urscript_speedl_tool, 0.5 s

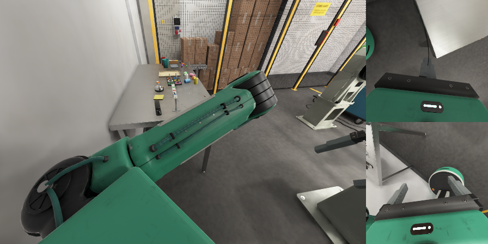R 413 294 174, -35 89 29, 69 45 -57, 110. L 270 458 639, -24 94 23, 40 -12 91, 0. Camera 1296, 0 64 77, 100 0 0

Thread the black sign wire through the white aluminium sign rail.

speedl(in_tool([0.000, 0.000, 0.000, 0.00, 0.00, 0.00]), a=5) # right
rq_move(0) # right
speedl(in_tool([0.207, 0.004, 0.030, 0.00, 0.00, 0.00]), a=5) # left
rq_move(225) # left
